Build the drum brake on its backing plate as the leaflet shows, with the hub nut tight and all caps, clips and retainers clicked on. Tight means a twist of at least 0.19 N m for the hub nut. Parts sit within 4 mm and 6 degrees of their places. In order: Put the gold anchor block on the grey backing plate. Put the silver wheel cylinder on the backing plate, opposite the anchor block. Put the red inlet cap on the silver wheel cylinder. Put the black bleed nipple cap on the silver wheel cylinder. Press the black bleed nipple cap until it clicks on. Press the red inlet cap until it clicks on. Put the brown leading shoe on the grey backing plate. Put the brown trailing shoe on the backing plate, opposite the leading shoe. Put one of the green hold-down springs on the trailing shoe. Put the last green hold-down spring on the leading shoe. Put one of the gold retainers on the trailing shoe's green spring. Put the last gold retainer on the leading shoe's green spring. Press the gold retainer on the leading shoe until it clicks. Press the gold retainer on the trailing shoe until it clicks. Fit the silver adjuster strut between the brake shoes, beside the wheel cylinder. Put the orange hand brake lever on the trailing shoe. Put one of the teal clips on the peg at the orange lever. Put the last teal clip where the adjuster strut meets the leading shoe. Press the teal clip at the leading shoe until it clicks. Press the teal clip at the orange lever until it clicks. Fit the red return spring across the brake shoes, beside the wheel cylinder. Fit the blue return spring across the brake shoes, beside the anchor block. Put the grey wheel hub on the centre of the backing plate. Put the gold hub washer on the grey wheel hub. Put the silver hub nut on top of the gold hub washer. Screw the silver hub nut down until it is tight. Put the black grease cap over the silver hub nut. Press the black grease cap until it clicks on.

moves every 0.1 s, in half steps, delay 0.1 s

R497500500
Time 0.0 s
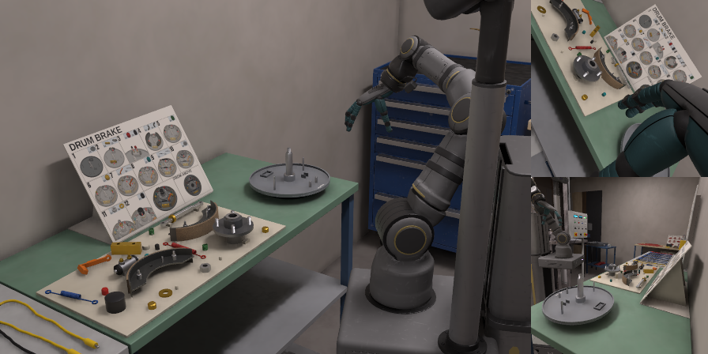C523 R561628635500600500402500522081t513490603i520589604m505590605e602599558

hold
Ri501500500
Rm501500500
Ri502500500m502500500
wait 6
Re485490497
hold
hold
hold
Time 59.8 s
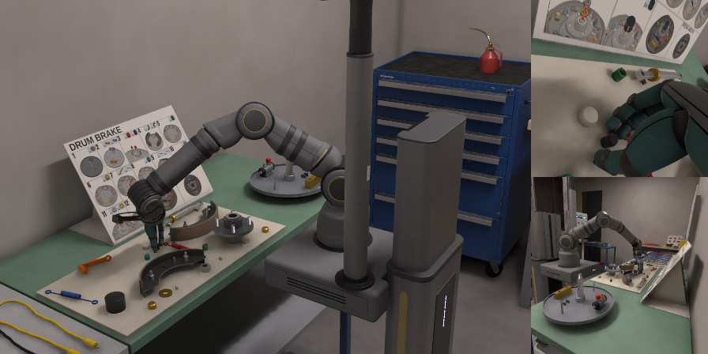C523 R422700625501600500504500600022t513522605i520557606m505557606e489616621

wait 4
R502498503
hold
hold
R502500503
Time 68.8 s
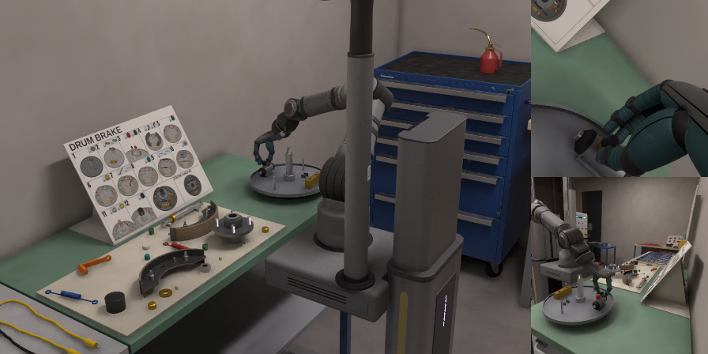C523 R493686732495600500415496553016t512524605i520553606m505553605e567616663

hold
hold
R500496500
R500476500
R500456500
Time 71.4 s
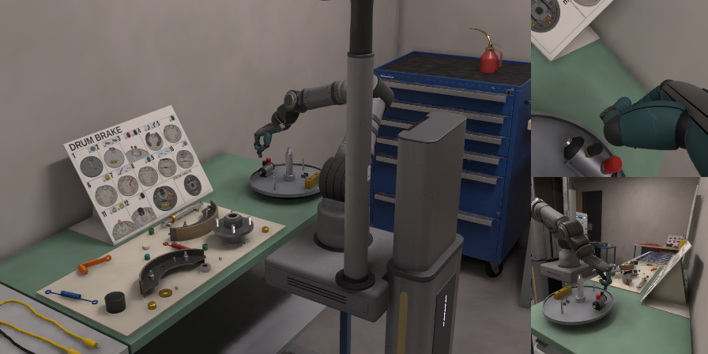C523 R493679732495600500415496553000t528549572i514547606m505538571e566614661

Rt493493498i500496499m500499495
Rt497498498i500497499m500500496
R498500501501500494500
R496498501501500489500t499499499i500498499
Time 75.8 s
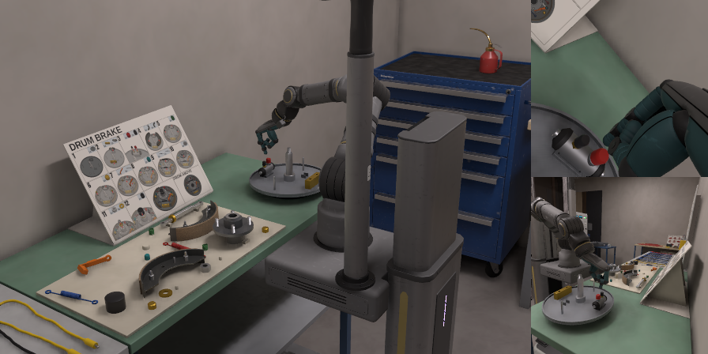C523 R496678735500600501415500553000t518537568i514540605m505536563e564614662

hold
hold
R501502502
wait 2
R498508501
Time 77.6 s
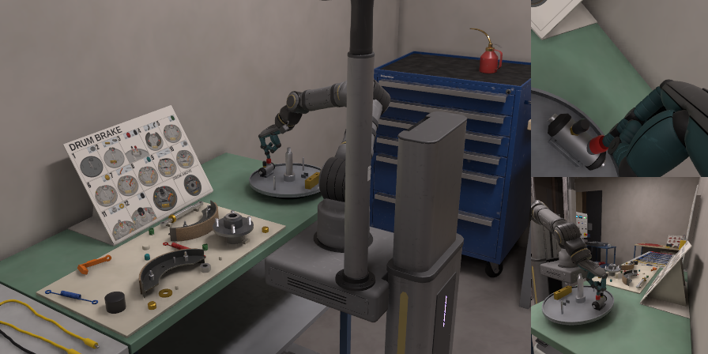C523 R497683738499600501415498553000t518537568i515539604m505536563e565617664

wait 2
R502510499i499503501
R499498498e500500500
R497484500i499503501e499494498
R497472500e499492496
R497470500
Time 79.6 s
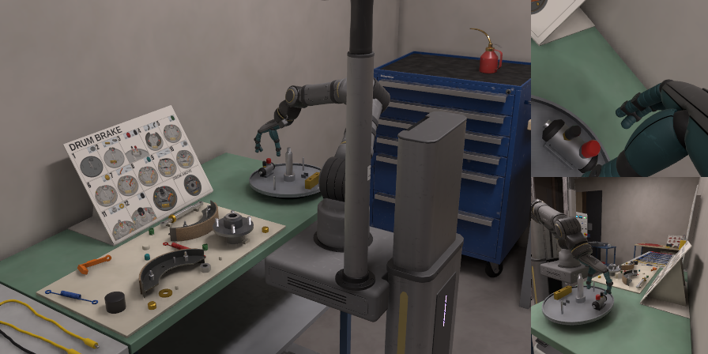C523 R497679738500600501415500553070t513498605i517582606m505577606e565616664

Rt499494498
hold
R500494500t500499500i501501500m500502500
R500474500
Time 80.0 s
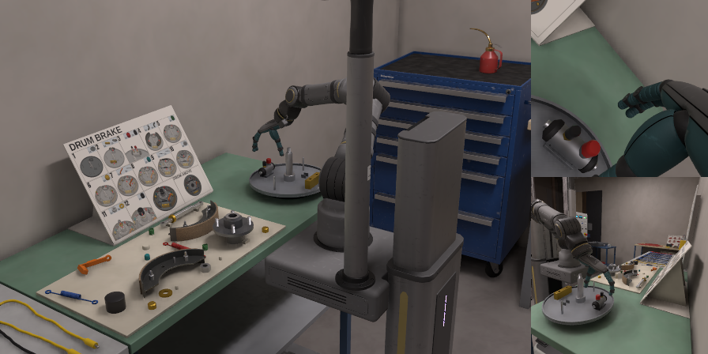C523 R497679738500600501415500553081t513490603i520589604m505589605e565616664

R500454500
R500438500
R497438500
R497452500
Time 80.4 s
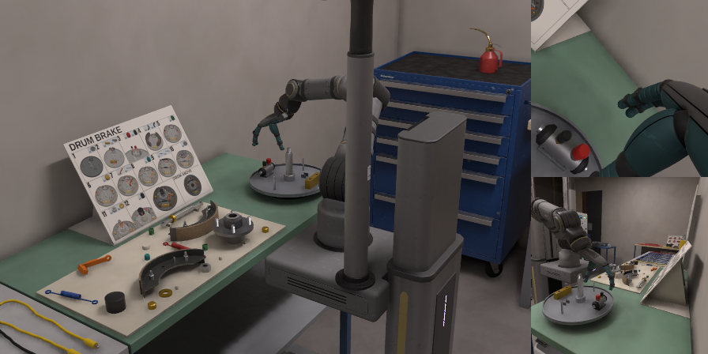C523 R497672738500600501415500553081t513490603i520589604m505590605e564615662

hold
hold
hold
hold
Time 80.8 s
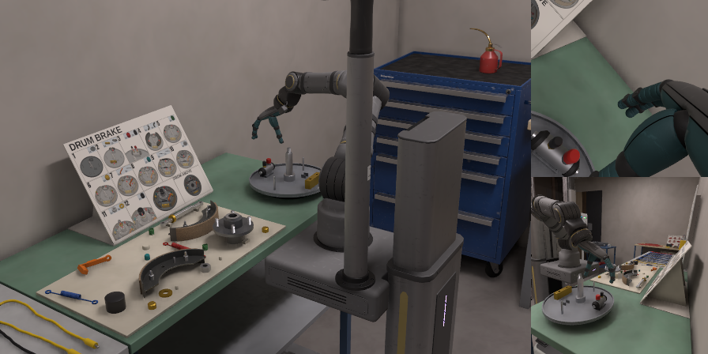C523 R497668738500600501415500553081t513490603i520589604m505590605e564613661

hold
B499498500
B496490500
R501500502 B491476500
B486461500
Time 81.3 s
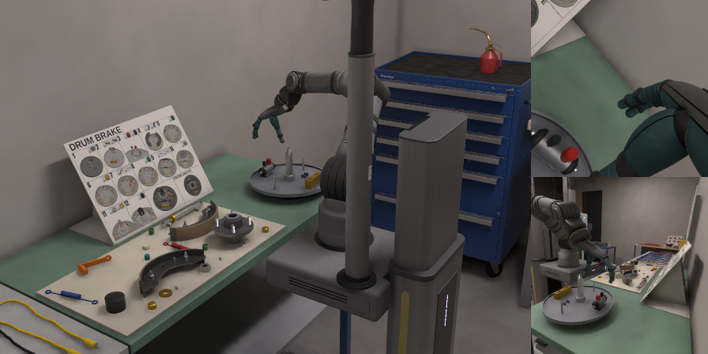C523 R498668739501600501415500553081t513490603i520589604m505590605e565613662

B482450500
B480445500
B480446500
B482452500
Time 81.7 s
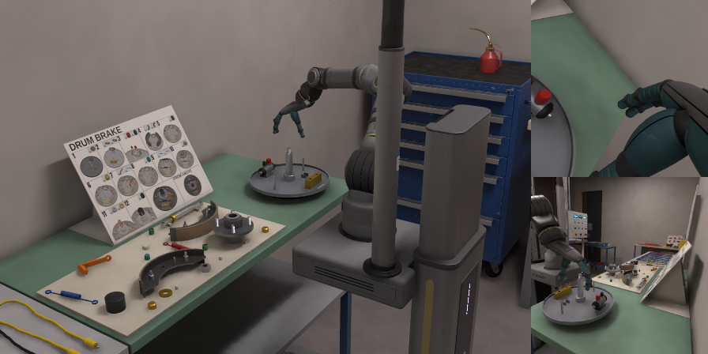C523 R517668751500600501415500553081t513490603i520589604m505590605e581613673

B486463500
B492479500
hold
hold
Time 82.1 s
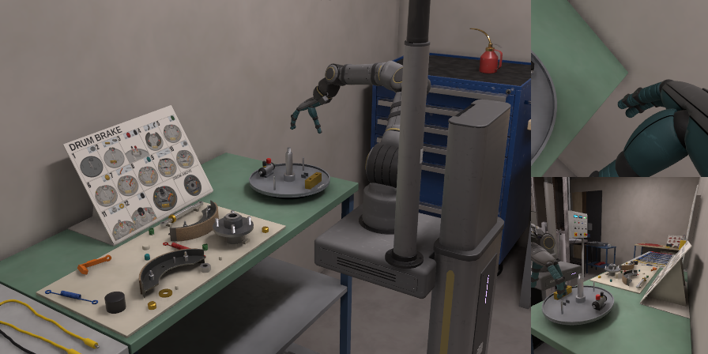C523 R529668759500600500415500553081t513490603i520589604m505590605e594613682

hold
hold
hold
hold
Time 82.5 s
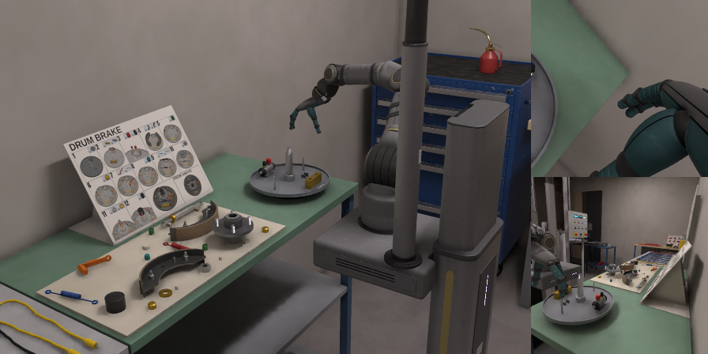C523 R528668759500600501415500553081t513490603i520589604m505590605e594613682

R480498467t500502501i500494501m500497500
R459496436500502500500t500508501i500488501m500492500
R428496409t500511501i500486501m500488500
R405496402500504500500t500512500i500494500m500488500
R384496410t499505500i500495500m500495500
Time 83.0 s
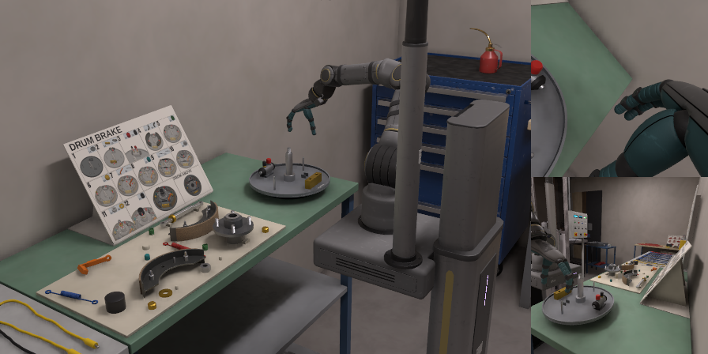C523 R523667752500600501416500554072t513496605i520578605m505583605e594609679

R370496418t499505500m500495500
R363498423497504500500t500505500i500496500
R363500423t501513500i499493500m500493499e417480490
R365504419500504500500t500503500i500499500m500499500e417484488
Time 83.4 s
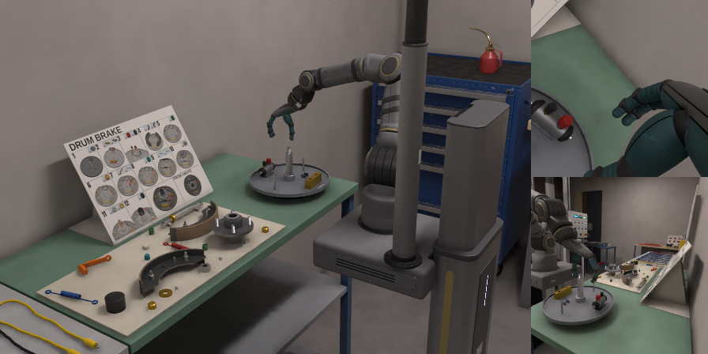C523 R505667739500600501416500555058t512504605i520573605m505575605e584602675

R369506411t500498500i500502500
R376508404
R380506395500502500500
R388506389
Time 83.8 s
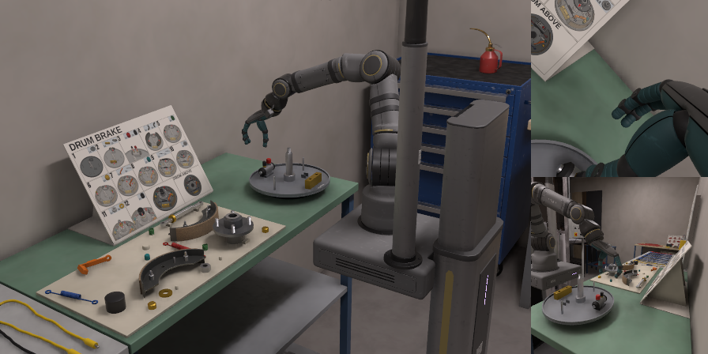C523 R485668727501600500417500556054t513507605i520573605m505574605e571600672

R393506383500502500500
R402506378501502502500
R410508372e441494462
R418508366501502502500e448494462
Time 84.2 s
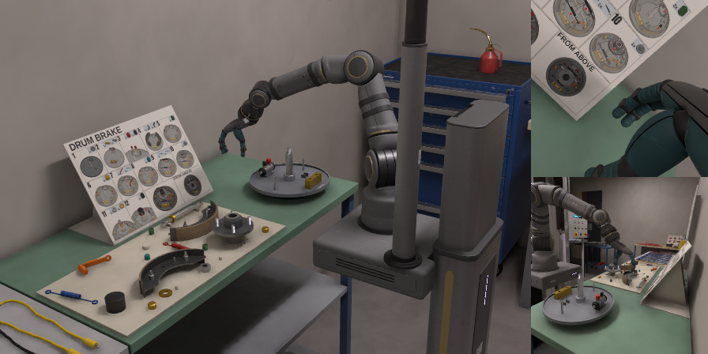C523 R469669710501600500418500557056t513505605i520574605m505574605e560598667

R424508361500502500500
R435510359
R441510354500502500500
R451510351
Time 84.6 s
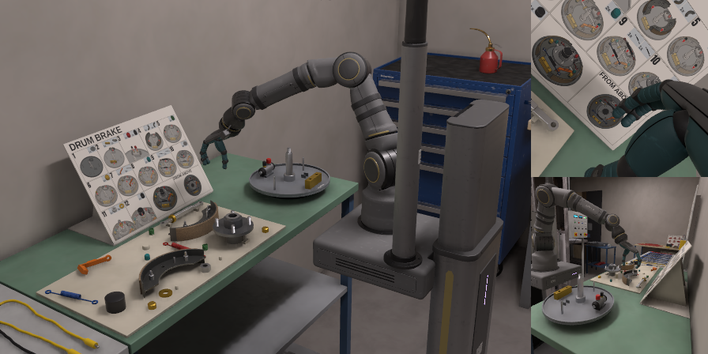C523 R457670689500600501419500558056t513505605i520574605m505574605e552598661

R460510349498504501500
R469512347
R479514347
R488516346500502500500e470506460
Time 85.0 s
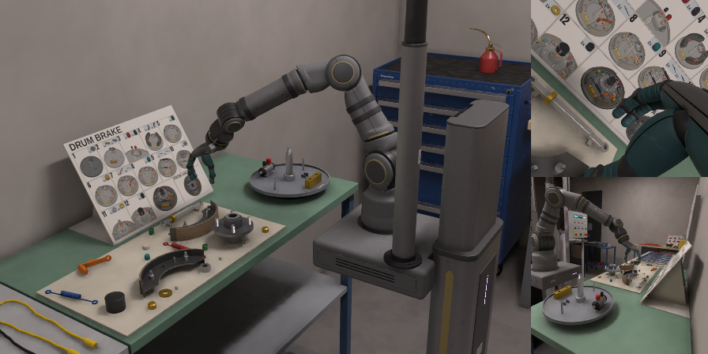C523 R450672667500600500420500559056t513505605i520574605m505574605e546597654

R497518344500502500500e470506460
R505520345500504500500e470508460
R508522346
R493526349500504500500
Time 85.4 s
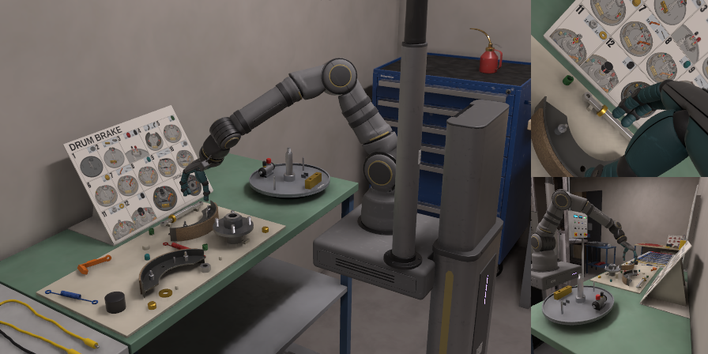C523 R448675644500600500420500561056t513505605i520574605m505574605e541598648

R474526354
R450528359500502500500
R436528363500502500500
R428528366500504500500
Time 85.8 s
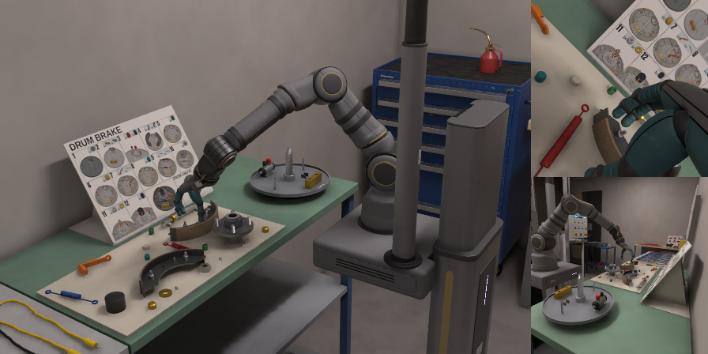C523 R446678621500600500421500562056t513505605i520574605m505574605e533603641

R426530370
R437538387
R449542410
R468536444
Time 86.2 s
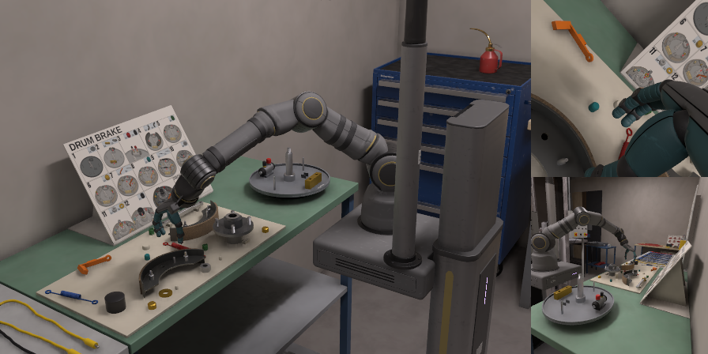C523 R435683601501600500423500563056t513505605i520574605m505574605e520617630

R483522471500500503500
hold
R499502498
hold
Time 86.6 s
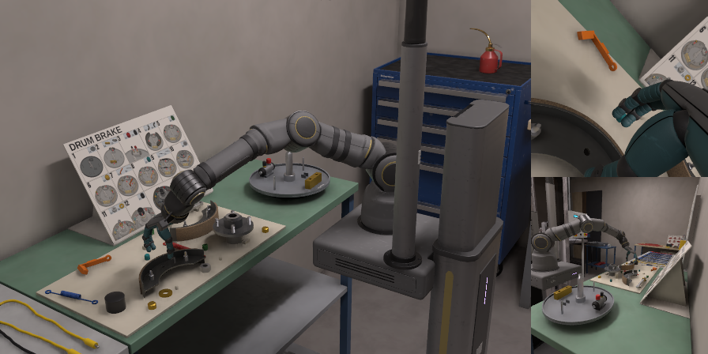C523 R431687594500600500423500564056t513505605i520574605m505574605e516625623

hold
hold
hold
R501496504
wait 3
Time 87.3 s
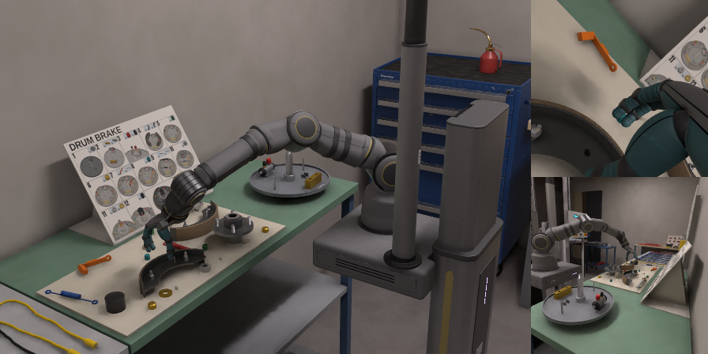C523 R431687594500600500423500563056t513505605i520574605m505574605e516624623

R501498502
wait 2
R503520500e494512505
R503540500
R503554500
R502554499
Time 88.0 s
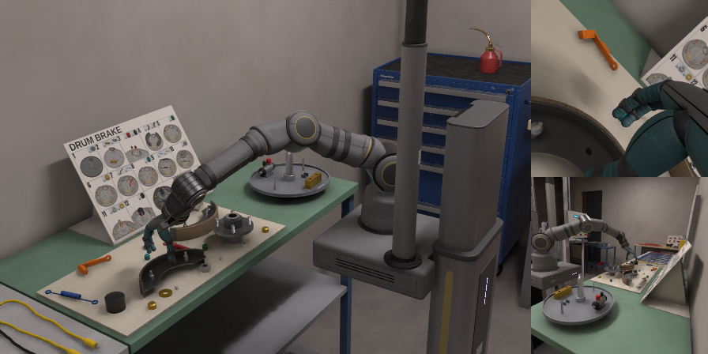C523 R431689594500600500423500563056t513505605i520574605m505574605e516625624

R503546500
R503538500
R501524502
hold
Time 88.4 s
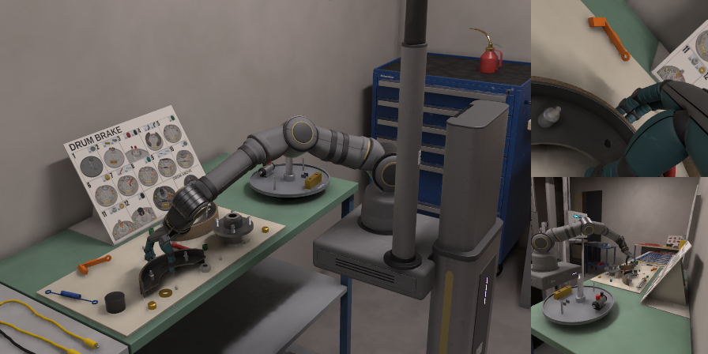C523 R431697594500600500423500563056t513505605i520574605m505574605e515628623

R500504503
hold
hold
hold
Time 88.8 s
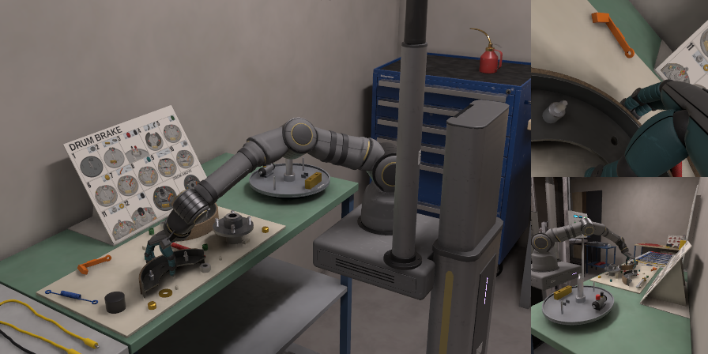C523 R431699594500600500423500563056t513505605i520574605m505574605e514629623

Rt500503500i500497500m500497500
Rt500505500i500495500m500495500
Rm500495500
Rt500504500i500495500m500495500
Rt500504500i500495500m500495500
Rt500504500i500495500m500495500
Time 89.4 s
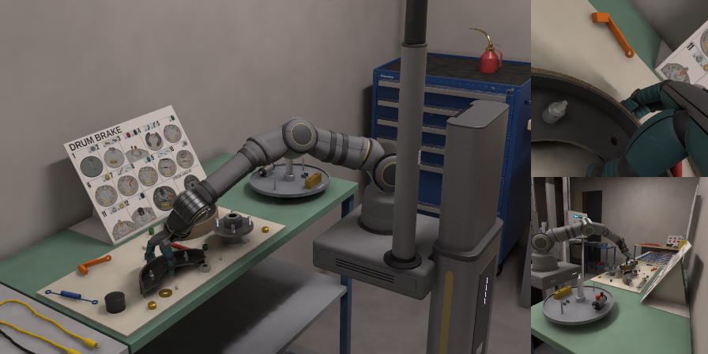C523 R431699594500600500423500563046t513510605i520569605m505569605e514629623

Rt500504500i500498500m500495500
Rt500504500i500501500m500500499
Rt500501500i500499500m500498500
Rt500506499i499495499m500496499
Rt500511498i499492499m500492498
Rt501512498i499492499m500492498
Rt501513498i499491499m500491498
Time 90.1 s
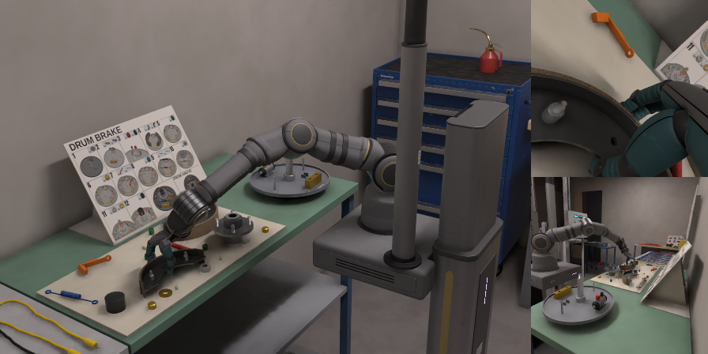C523 R431699594500600500423500563038t513515604i520565605m505565605e514629623

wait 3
R505470506500498500500
R511442514499494498500
R524414542498482501500
R543402570498470501500
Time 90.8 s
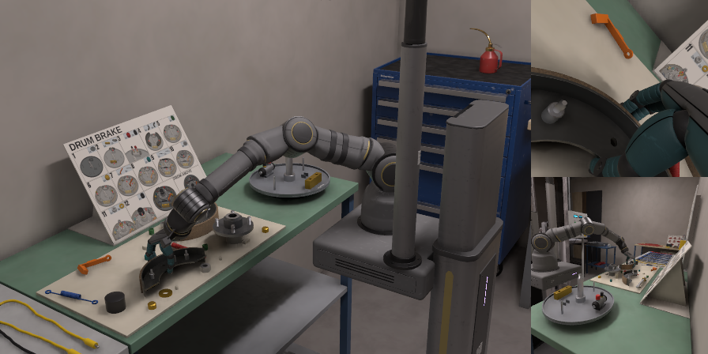C523 R431696594500600500422500563038t513514604i520564605m506564605e515627624

R560400595500460500500
R568408609500454500500e596382603
R567426615502450499500
R560446618502448499500
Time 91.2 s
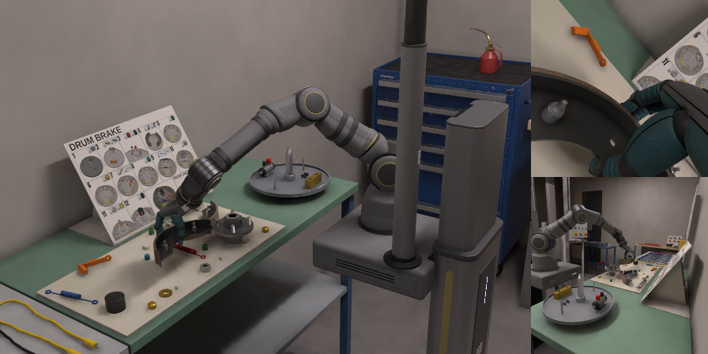C523 R438683605499600500413499548038t513514605i520564605m506564605e525610637

R538466619502446499500
R518480622500446500500
R504488630500446500500
R503490639500446500500
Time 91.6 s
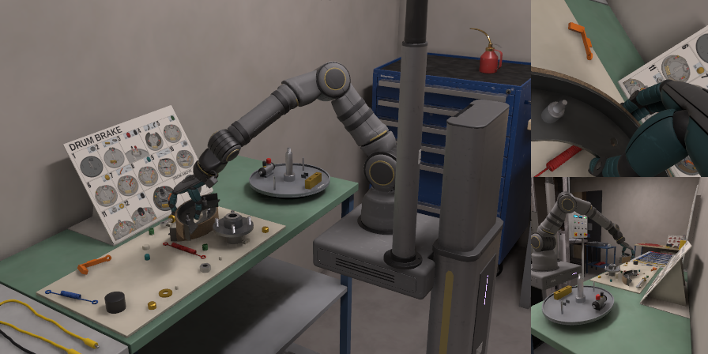C523 R445676623500600500403500523038t513514605i520564605m506564605e538600649

R513492646500446500500e545534624
R527490651498448501500
R543490651498448501500
R559488649500450503500
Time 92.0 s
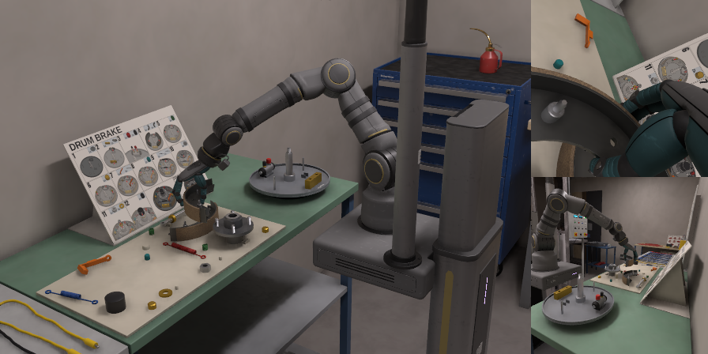C523 R446676643501600501400501495038t513514605i520564605m506564605e544603665

R574488643500450503500t499513497i500493499
R588490634500452503500e596580606
R600492625498452501500
R609494616500452500500
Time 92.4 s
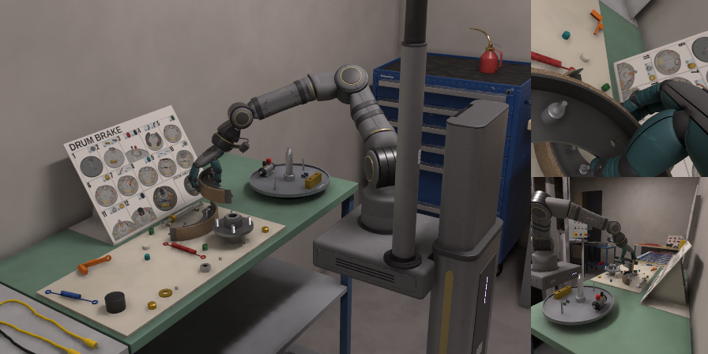C523 R456675665499600500405500470037t512514604i520564605m506564605e557613684

R619494606500450500500
R626496595500448500500t502513498m499493498
R633496585500446500500
R635498578499446498500
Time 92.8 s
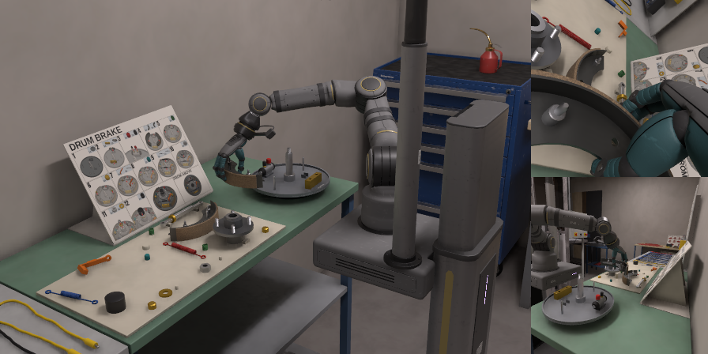C523 R472675681499600500415499448037t512514604i520564605m506564605e572624694

R628500578500444497500e567554515
R614502584500446497500
R592514584500450497500
R569524578500458497500
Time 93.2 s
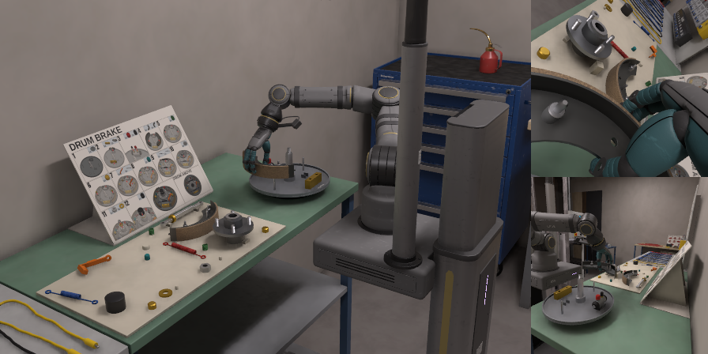C523 R492675694498600500432499426037t513514604i520564605m505564605e584632696

R544524554
R523516530500484497500
hold
hold
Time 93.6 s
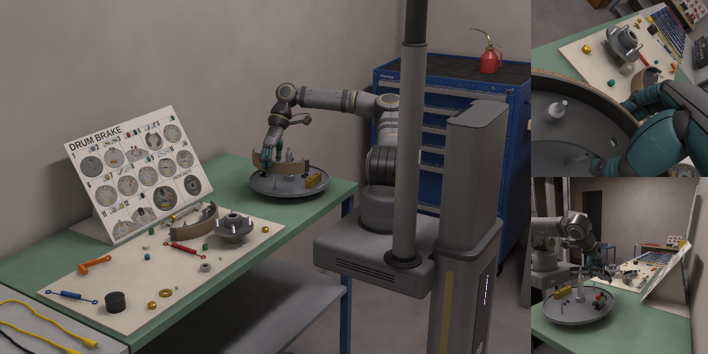C523 R500678704498600500446499416037t513514604i520564605m505564605e585637698

hold
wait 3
R499498498
R500498497
hold
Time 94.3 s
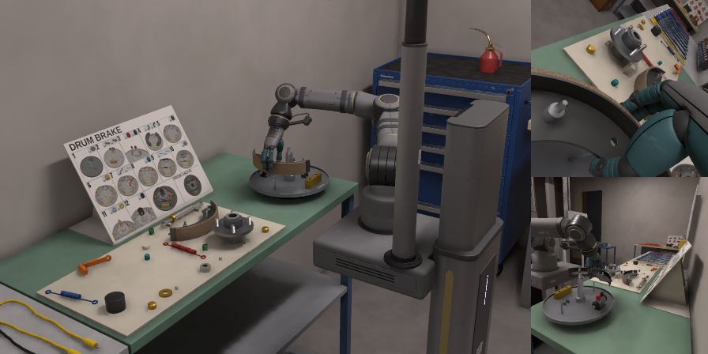C523 R501678704499600500447500415037t513514604i520564605m505564605e584637698

hold
hold
hold
R500516500497500500500
R500534503
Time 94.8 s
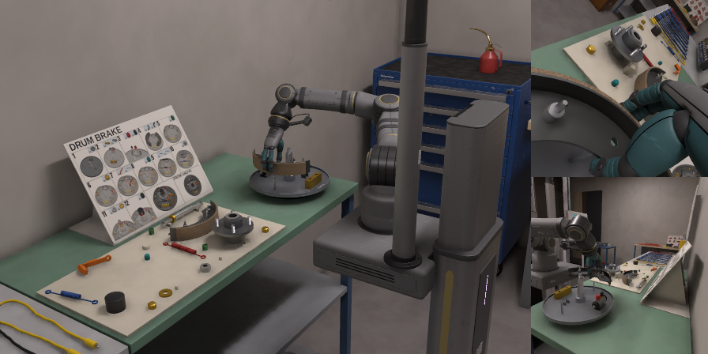C523 R501678704499600500447500415037t513514604i520564605m505564605e584637698

R500544503
R500540503497500500500
R500532500
R500526500
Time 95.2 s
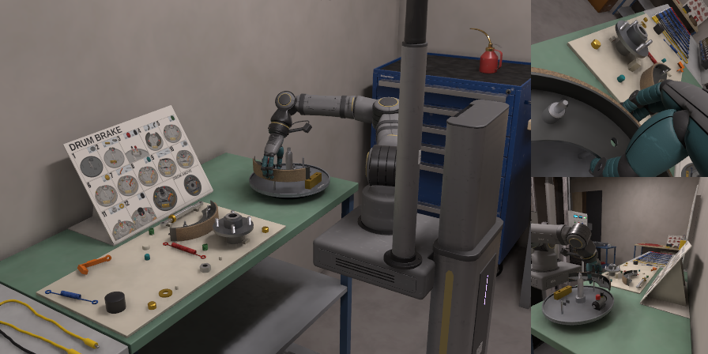C523 R501685704499600498447498415037t513514604i520564605m505564605e584640698

R499526498
R498528497
R498530497
R499530498e502520503
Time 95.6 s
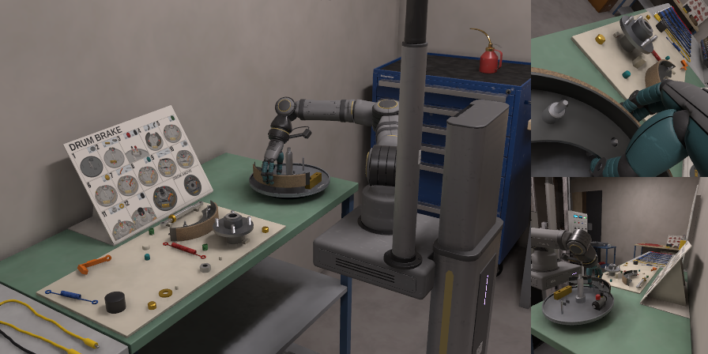C523 R501689704500600498447498415037t513514604i520564605m505564605e584641699

R502524499
R501518502
hold
hold
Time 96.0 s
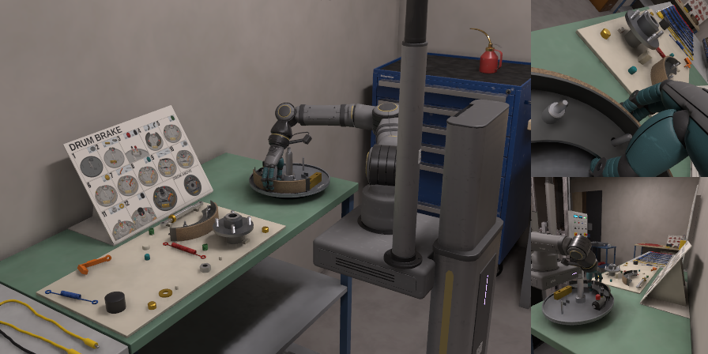C523 R501693704500600498447498415037t513514604i520564605m505564605e584644699

hold
hold
R500500500t500510499i499495499m500495499
Rt500503500i500498500m500498500
Rt500499500i500501500m500501500
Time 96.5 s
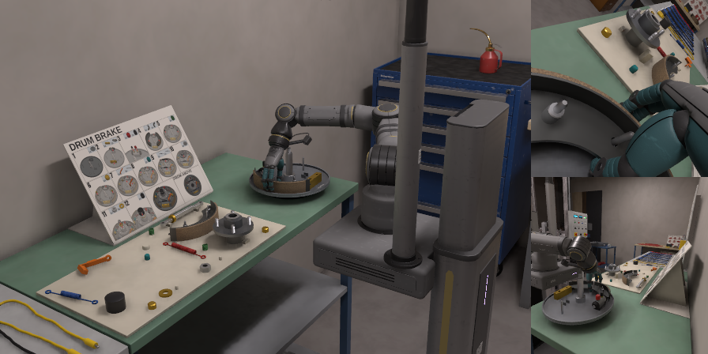C523 R501694704499600498447498415038t513514604i520564605m505564605e584645699

Rt500499500i500502500m500501500
Rt500499500i500502500m500502500
Rt500498500i500503500m500503500
Rt500494500i500505500m500506500
Rt500494500i500506500m500506500
hold
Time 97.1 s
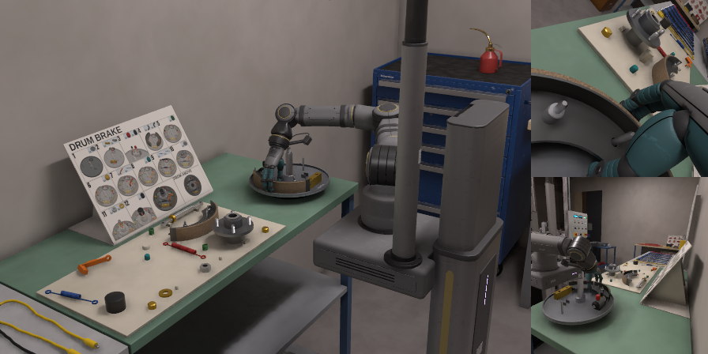C523 R501694704499600498447498415048t513509604i520569605m505569605e584645699

hold
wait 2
R499460498t500499500i500501500m500501500
R496424495500504500500
R483406481500516500500
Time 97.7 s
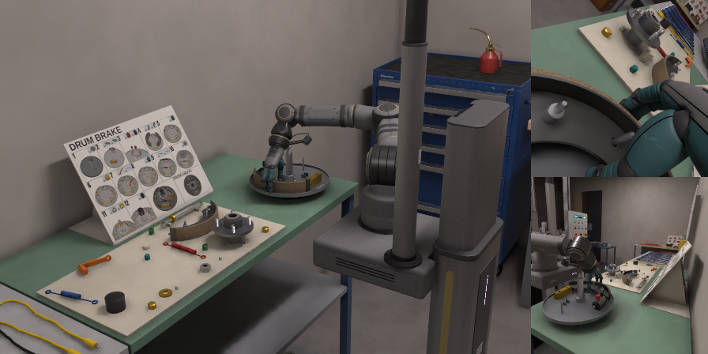C523 R501693704500600498447498415054t512506604i520572605m505572605e584644699

R466416463500530500500
R450444450500544500500
R438470445500550500500
R427488450500554500500e490464490
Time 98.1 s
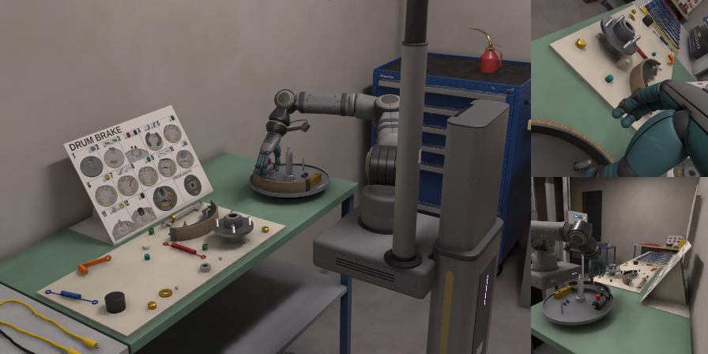C523 R497681700499600499438498422055t512505604i520573605m505573605e585637697

R416498459500554500500
R408504465500554500500
R400506468500554500500
R398506465500556500500
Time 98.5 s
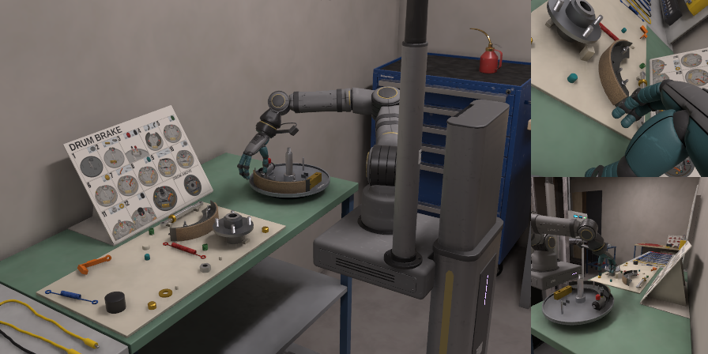C523 R485679693500600499419499442055t512505604i520573605m505573605e582631696

R397504461501556502500
R398504452501556502500
R400506445501556502500
R406506436501556502500e410428438
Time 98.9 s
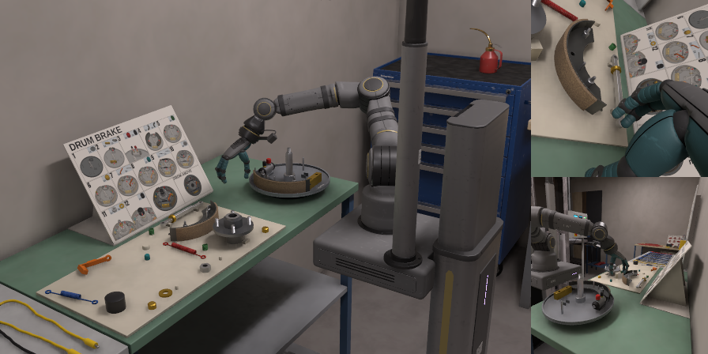C523 R470680688500600499405500467055t512505604i520573605m505573605e571622693

R411506430501556502500e409426424
R421504422501554502500e410426408
R430504418501554502500e411430394
R442504414501554502500
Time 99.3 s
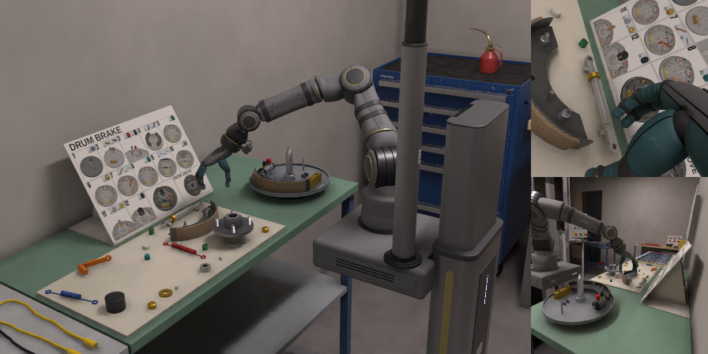C523 R457681678500600499400500495055t512505604i520573605m505573605e558612683

R453502412501556502500
R472502411501556502500
R490504412501556502500
R509516420501550502500
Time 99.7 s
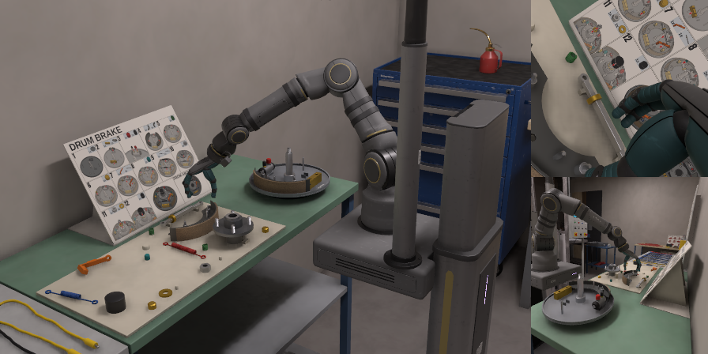C523 R449683664501600500403501523055t512505604i520573605m505573605e546603666

R523526435501544502500
R523524457501530502500
R517516477
R508508491500508500500
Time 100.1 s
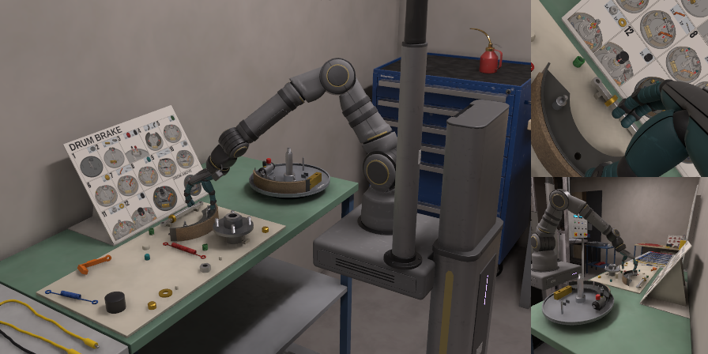C523 R451686653500600500411500546055t512505604i520573605m505573605e543599653

hold
hold
hold
R501520502
